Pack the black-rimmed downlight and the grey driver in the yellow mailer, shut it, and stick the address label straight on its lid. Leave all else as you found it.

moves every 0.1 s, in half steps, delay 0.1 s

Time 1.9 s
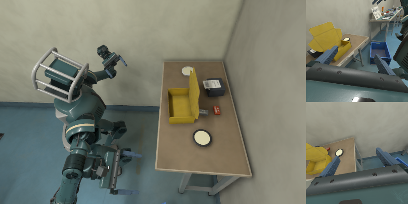C553 R485658286587548501497508400110e402695266 L440681449558523422421540453110e397739514

hold
R500496500 L500496500
R500488500e500488500 L500488500e500488500
R500476500e498474501 L500474500e498474499
R500462500e496460499 L500462500e498462499
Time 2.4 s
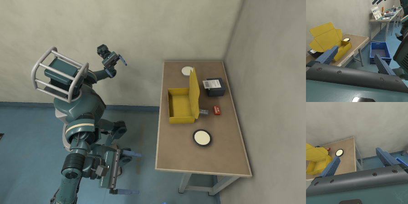C553 R485655286587548501497508400110e402692266 L440678449558523422421540453110e397736514

R500452500e502454499 L500454500e502454501
R500446500e513454501 L500448500e505448505
R500448500e513456501 L500448500e505448505
R500454500e504458501 L500454500e502454501
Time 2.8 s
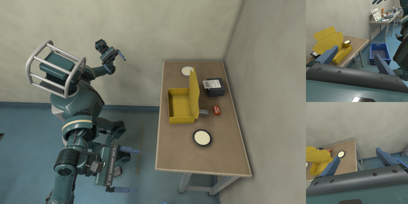C553 R485645286588548501497508400110e403684266 L440669449558523422421540453110e398728515

R500460500e500458500 L500458500e500458500
R500458500e500458500 L500458500e498458501
R500458500e500458500 L500458500e500458500
R500462500e496460499 L500462500e499462498
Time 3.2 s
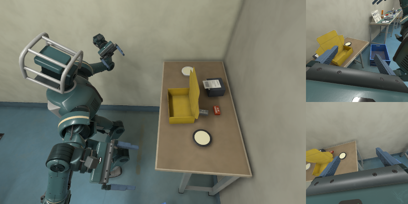C553 R485636286587548501496508400110e404675266 L440660449558523422421540453110e398719515

R500462500e496460499 L500462500e499462498
R500460500e498460501 L500462500e498462499
R500458500e500458500 L500460500e500460500
R500462500e498460501 L500462500e500462500
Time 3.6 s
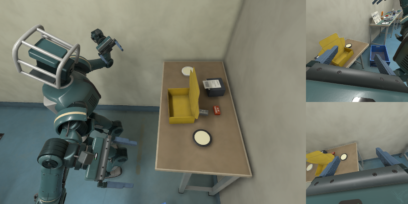C553 R485627286588548501497508400110e404667266 L440651449558523422421540453110e398710515

R500462500e500462500 L500462500e500462500
R500462500e500462500 L500462500e499462498
R500466500e492462500 L500464500e497466497
R500476500e481466499 L500474500e494476493
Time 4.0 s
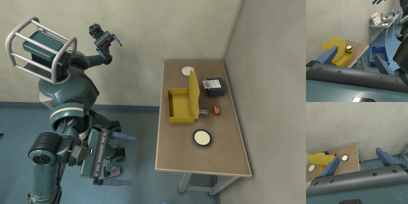C553 R485618286587549501497508400110e403656266 L440642449558523422421540453110e398700514

R500486500e487480499 L500486500e495488495
L500496500
hold
hold
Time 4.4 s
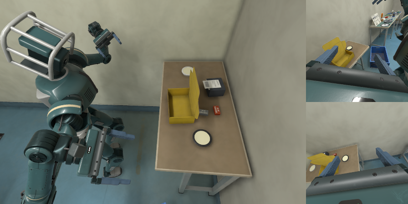C553 R485617286587548501496508400110e401654266 L440641449558523422421540453110e397699514

hold
hold
B505500499
B517499496
B532499493
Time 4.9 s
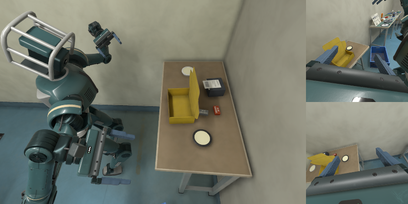C553 R486616286588548501496508400110e404654267 L442640449558523422421540453110e400699514

B546498490
B555498488
B559497487
B558497487
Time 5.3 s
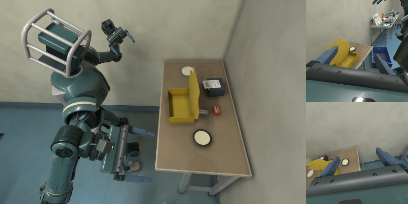C553 R505617288587548498493508401110e421654271 L466640452555523420420540456110e425699518

B553498488
B544499490
B532499493
B516499496
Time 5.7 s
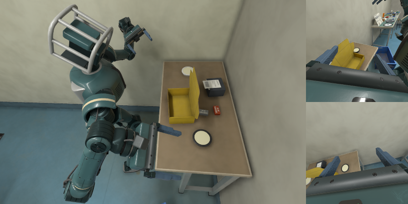C553 R521617288587549495490508401110e436654274 L487641454553523418418540459110e448699521

hold
hold
hold
hold
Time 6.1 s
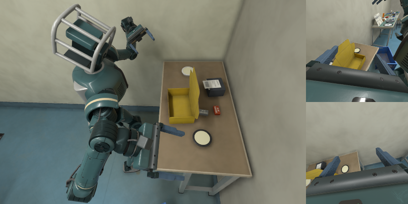C553 R521617288587548495489508401110e437654274 L487640454552523418418540459110e449699521

hold
hold
R505502505 L502506499498502499500
R538510525499494504500 L513538501491508490500
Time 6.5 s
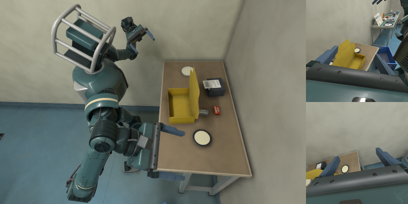C553 R521617288587548495489508401110e437654274 L488641454552523418418540459110e449700521

R573520549499488511500 L523574500483514484500
R589530561497486513500 L522592505476516481500
R586540560496486516500 L510594508474514482500
R575550557492486517500 L487590514472510487500
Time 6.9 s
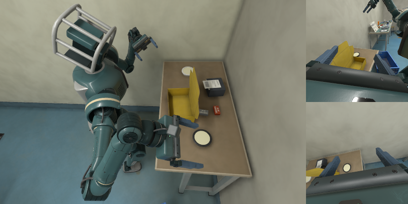C553 R538623299583556502498506400110e454652275 L491658455545502411419544461110e435724499

R567562557489486520500 L464584520469506492500
R556574555485484523500 L442568530465500495500
R545584554486482524500 L425550537466496497500
R532594549488480526500 L414530542468494496500
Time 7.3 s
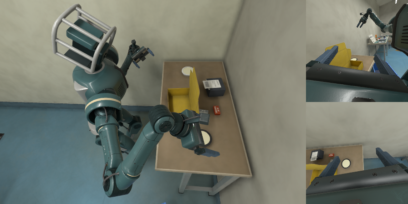C553 R550638311572569505510497401110e469655279 L480673461544478413421537451110e410734475

R523600546492480525500 L409514545470494496500
R516602543496480524500 L407498548472494497500
R509604543497480526500 L408482549474494497500
R505604540495480526500 L414466550479492497500
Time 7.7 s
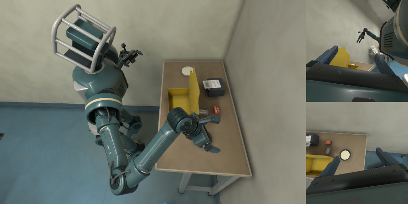C553 R554660321556582511525496403110e472658280 L460674471548459423425527439110e393731461

R504598538494482524500e516514506 L434464540485494498500
R502562524498488515500e509504504 L468478519
L491492505
R499500498500500500500 L500496500
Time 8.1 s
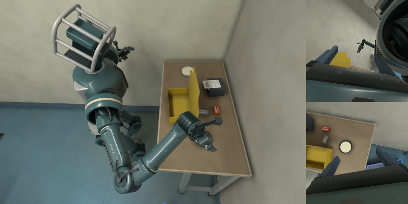C553 R555674326545588514535497406110e474660281 L452669477551454427428523435110e388729461

hold
R501506502499500502500 L502496508498500501500
R500542516496494509500 L505482542491498506500
R501582533492486517500 L509466578487496514500
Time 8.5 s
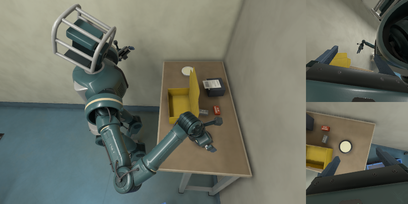C553 R554677327543589514536497407110e475660282 L452667480552453429427520434110e389729464

R503600541489482520500 L517452595484496517500
R503602541489482522500 L527444592484498519500
R500602539489482522500 L544440579484498519500
R500602539489482522500 L563440566484496519500
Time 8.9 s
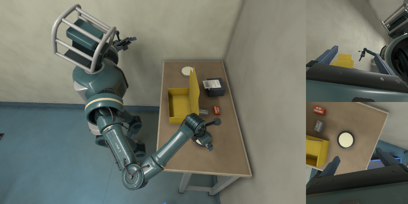C553 R555699336526596511549497413110e482667286 L458657499559453435427503432110e389726486

R500602537489482522500 L579444549482496517500
R500602537489482522500 L589448538482494517500
R502596537489482520500 L598454528484492517500
R501588535489484520500 L603462520484490517500
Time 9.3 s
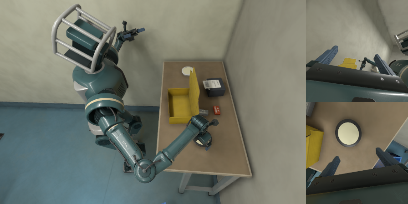C553 R555720344510599506560498420110e491675294 L476646508567454442430486430110e395719504

R505572526493490512500 L609472512482488517500
R509554518 L611482506484486519500
R512542513 L612494499486482518500
R513534509 L604506495488480518500
